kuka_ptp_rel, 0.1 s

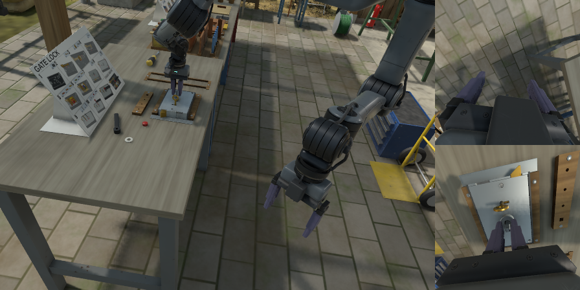R joints 49 -1 128 94 54 -44 -39, 123 -486 77, 0 0 -100, 58 -81 0, 18. L joints -5 0 1 106 2 -91 -3, 440 253 215, 18 0 -98, 0 -100 0, 94. Torso joints 737. Base. Camera 892 382 761, -60 -48 -64, -68 73 10

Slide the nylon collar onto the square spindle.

R: PTP_REL {A1 1.60, A2 -0.74, A3 -1.43, A4 2.66, A5 2.75, A6 0.33, A7 -1.57}
R: GRIP(51.0)
L: PTP_REL {A1 0.06, A2 0.00, A3 0.01, A4 -0.04, A5 0.00, A6 0.00, A7 0.00}
